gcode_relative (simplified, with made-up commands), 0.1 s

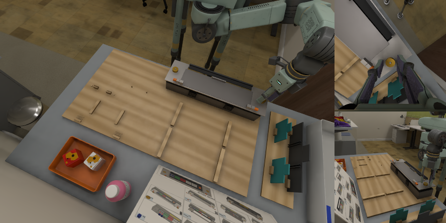R 529 292 119, 0 0 -100, -66 76 0, 35. Base. Camera 920 -17 624, -42 -7 -90, -24 97 4

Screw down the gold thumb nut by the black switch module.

G91 G1 X-2.6 Y-0.7 Z11.3 A0.0 B0.0 C0.0 S70.4
